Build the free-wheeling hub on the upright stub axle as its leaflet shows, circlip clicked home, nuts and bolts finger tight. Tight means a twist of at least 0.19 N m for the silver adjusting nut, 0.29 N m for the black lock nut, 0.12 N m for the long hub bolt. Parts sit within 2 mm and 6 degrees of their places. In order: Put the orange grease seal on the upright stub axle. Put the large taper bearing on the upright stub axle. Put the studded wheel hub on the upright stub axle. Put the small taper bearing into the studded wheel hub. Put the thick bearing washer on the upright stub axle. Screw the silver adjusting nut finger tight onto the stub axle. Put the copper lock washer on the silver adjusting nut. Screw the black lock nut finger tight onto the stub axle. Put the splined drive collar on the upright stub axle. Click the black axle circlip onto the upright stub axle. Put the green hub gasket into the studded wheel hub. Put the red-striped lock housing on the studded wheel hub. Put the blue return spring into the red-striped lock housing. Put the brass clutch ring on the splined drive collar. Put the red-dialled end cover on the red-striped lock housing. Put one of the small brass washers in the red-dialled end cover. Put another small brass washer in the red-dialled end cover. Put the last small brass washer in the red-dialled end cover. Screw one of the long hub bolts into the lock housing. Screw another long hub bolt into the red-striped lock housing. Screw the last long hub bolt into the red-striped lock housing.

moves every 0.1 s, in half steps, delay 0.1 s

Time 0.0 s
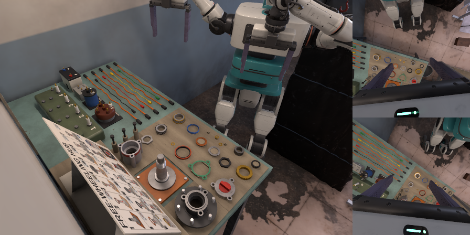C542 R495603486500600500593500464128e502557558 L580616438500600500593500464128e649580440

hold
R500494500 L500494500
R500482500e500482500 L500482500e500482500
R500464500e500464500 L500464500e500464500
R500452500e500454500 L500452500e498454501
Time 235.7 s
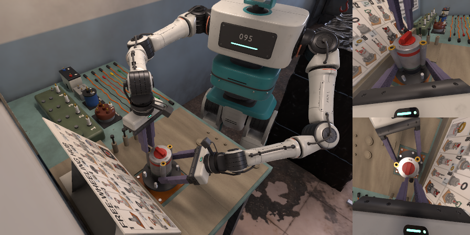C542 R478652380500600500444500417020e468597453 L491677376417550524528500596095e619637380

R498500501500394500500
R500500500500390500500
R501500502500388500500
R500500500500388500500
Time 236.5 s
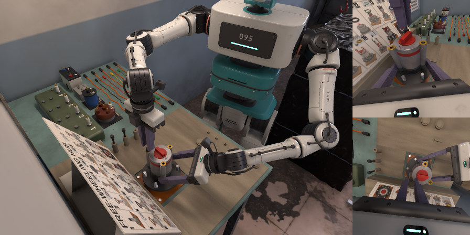C542 R477651380500600500585500448020e468595454 L491677376417550524528500596095e619637380

R500500500500390500500
R500500500500390500500e499490498
R500500500500388500500
R500498500498388501500
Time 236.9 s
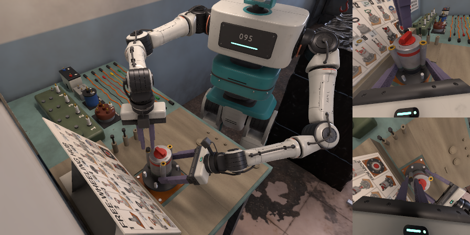C542 R477652380500600500596500528020e467594454 L491677376417550524528500596095e619638380

R500500500498390501500
R500500500500390500500e500492500
R500500500500390500500
R499500498498390501500
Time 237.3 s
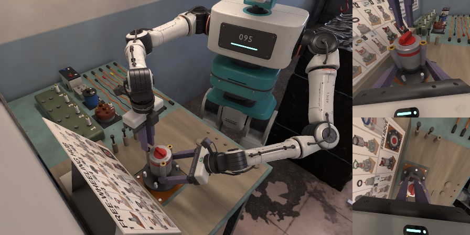C542 R477651380500600500543500590020e467593454 L491677376417550524528500596095e619637380

R500502500498390501500
R500500500500390500500
R500500500501390502500e500492500
R500500500500390500500
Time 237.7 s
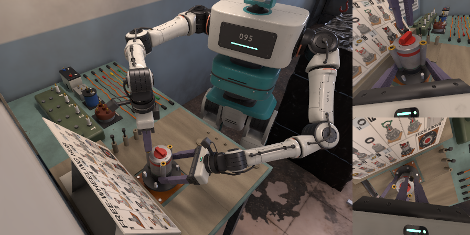C542 R477652380500600500463500593020e467593454 L491677376417550524528500596095e619638380

R500498500500388500500
R500500500500392500500
R500500500500410500500e499494503
R500502500500434500500
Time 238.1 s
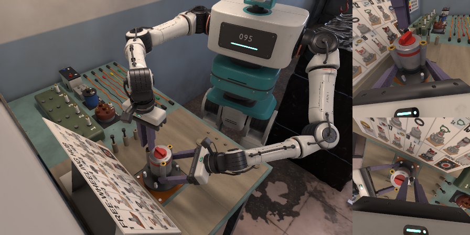C542 R477652380500600500407500537020e467592454 L491677376417550524528500596095e619638380

R500514500500464500500
R500526500
R500520500
hold
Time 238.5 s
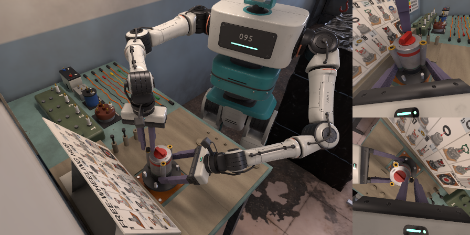C542 R477655380500600500401500515020e467594454 L491677376417550524528500596095e619638380

hold
R500500500500500500487
hold
hold
hold
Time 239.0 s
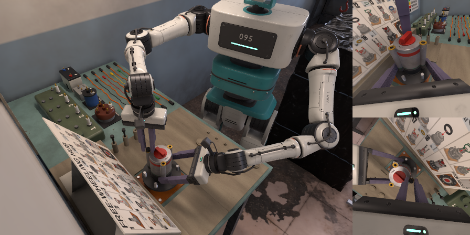C542 R477655380500600500401500515019e467594454 L491677376417550524528500596095e619638380

hold
hold
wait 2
R502500499499544498500
R502500499499588498500
